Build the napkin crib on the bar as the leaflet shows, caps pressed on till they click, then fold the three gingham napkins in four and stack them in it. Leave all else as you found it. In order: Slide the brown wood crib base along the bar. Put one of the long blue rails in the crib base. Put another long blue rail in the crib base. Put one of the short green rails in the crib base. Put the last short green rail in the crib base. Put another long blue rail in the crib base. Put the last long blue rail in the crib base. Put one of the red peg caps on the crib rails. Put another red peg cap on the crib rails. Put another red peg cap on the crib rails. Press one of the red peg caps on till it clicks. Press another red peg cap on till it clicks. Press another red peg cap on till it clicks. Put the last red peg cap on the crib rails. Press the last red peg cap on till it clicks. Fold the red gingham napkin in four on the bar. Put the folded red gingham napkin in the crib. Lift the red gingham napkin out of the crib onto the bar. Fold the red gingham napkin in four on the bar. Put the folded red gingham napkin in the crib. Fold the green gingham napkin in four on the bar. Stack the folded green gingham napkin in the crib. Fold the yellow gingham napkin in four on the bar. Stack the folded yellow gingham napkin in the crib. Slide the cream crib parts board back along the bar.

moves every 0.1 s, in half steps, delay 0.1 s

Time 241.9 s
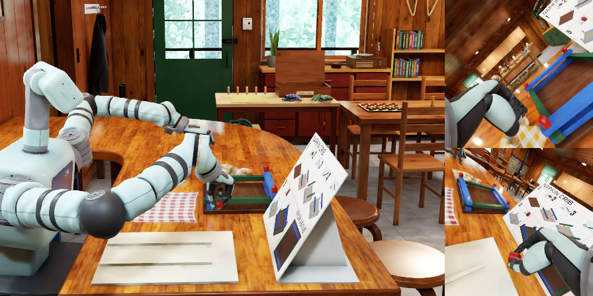C513 R495611591488597520582499557005t513528604i513554605m506537554e432587508 L485613726534594494406533492000t518463567i515462604m506463563e368576743

R482498563485484479500
R480498562487484481500
R480498562487482481500
R483500562485482479500
R483500562485484479500
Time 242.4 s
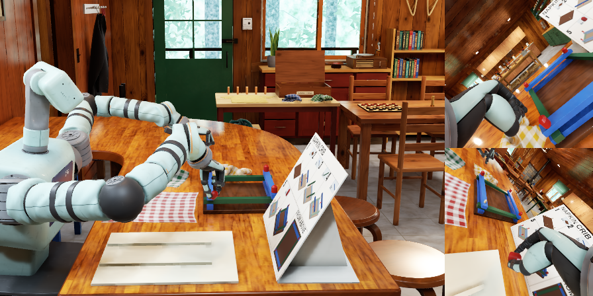C513 R491611608504600505571494570005t513528604i513554605m506537554e439583521 L485613726534594494406533492000t518463567i515462604m506463563e368576743

R480500562485484479500
R480498562485484479500
R480498562487482481500
R480500559486482482500
R480500559485484479500
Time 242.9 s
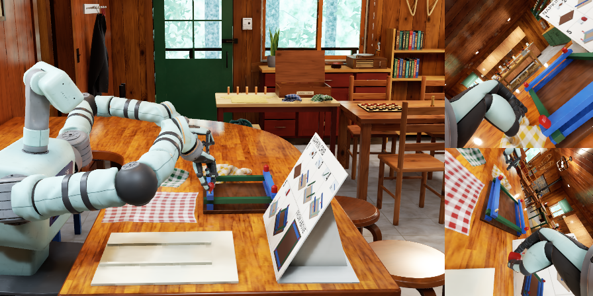C513 R488610625523597492557493582005t513528604i513554605m506537554e444580536 L484613726534594494406533492000t518463567i515462604m506463563e368576743

R480502562485484479500
R480502562485482479500
R481500560485482479500
R480500559487482481500
R480502559487484481500
